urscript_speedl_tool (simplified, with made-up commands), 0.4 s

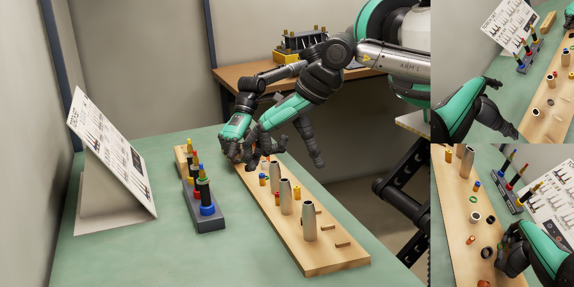R 9 522 1340, 0 100 0, -64 0 -77, 7, tips 18 31 107, 18 61 108, 6 43 69, -9 40 61, -21 39 55. L 83 341 853, 0 100 0, 95 0 -31, 96, tips 16 12 123, 24 -106 124, 6 -106 125, -10 -40 66, -22 -39 60. Base. Camera 519, -4 32 95, 99 12 0

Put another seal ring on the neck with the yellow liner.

right: speedl(in_tool([0.000, 0.000, -0.026, 0.00, 0.00, 0.00]), a=5)
right: rq_move(255)
right: set_thumb([0.000, 0.000, 0.000])
right: set_index([0.000, 0.000, 0.000])
right: set_middle([0.000, 0.000, -0.006])
right: set_ring([-0.002, 0.002, -0.005])
right: set_little([-0.003, 0.003, -0.006])
left: speedl(in_tool([0.000, 0.000, 0.000, 0.00, 0.00, 0.00]), a=5)
left: rq_move(0)
left: set_thumb([0.000, 0.000, 0.000])
left: set_index([0.000, 0.000, 0.000])
left: set_middle([0.000, 0.000, 0.000])
left: set_ring([0.000, 0.000, 0.000])
left: set_little([0.000, 0.000, 0.000])
set_base([0.000, 0.000, 0.000])
